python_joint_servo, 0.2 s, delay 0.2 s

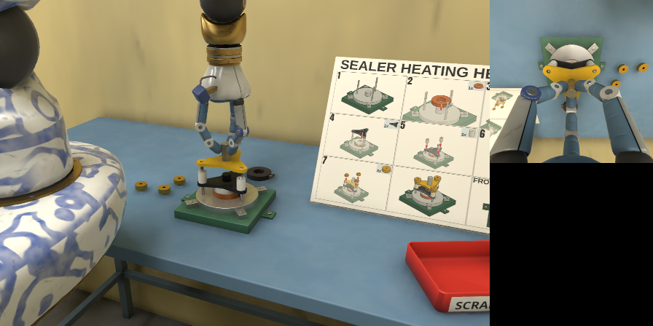R joints 68 31 50 128 -41 38 -48, 378 -149 130, -1 0 -100, 50 87 -1, 13, tips 0 -15 146, 13 7 146, -12 7 146. Torso joints 584. Base. Camera -280 -458 404, 85 35 -39, 38 -92 0
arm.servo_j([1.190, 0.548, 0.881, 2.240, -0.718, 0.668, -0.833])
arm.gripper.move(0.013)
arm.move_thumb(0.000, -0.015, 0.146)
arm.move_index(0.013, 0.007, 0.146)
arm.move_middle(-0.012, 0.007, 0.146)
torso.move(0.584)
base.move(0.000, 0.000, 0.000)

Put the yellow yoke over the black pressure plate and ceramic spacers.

arm.servo_j([1.164, 0.565, 0.849, 2.246, -0.748, 0.644, -0.807])
arm.gripper.move(0.000)
arm.move_thumb(0.000, -0.007, 0.142)
arm.move_index(0.003, 0.001, 0.140)
arm.move_middle(-0.002, 0.002, 0.141)
